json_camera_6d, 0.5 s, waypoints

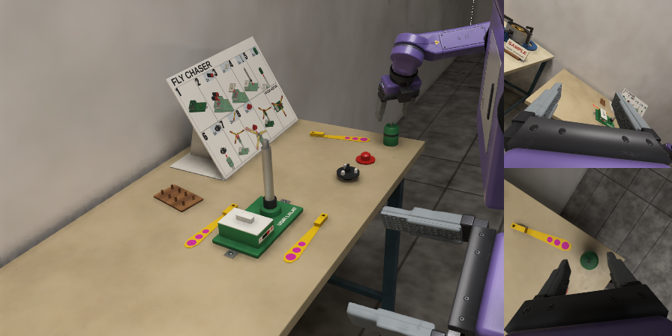R 390 -153 1411, 2 65 76, 98 -16 11, 68. L 121 92 482, -84 -13 52, 41 -79 46, 94. Base. Camera 670, -8 -87 -48
{"right": {"position": [0.390, -0.153, 1.411], "rotation": [-0.194, -0.742, 0.642, 0.981, -0.157, 0.115], "gripper": 0.068}, "left": {"position": [0.121, 0.092, 0.482], "rotation": [-0.351, -0.604, -0.715, 0.411, -0.786, 0.462], "gripper": 0.094}, "base": [0.000, 0.000, 0.000]}

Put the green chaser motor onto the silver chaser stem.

{"right": {"position": [0.392, -0.131, 1.424], "rotation": [-0.185, -0.744, 0.642, 0.983, -0.152, 0.107], "gripper": 0.068}, "left": {"position": [0.121, 0.092, 0.482], "rotation": [-0.351, -0.604, -0.716, 0.411, -0.786, 0.462], "gripper": 0.094}, "base": [0.000, 0.000, 0.000]}
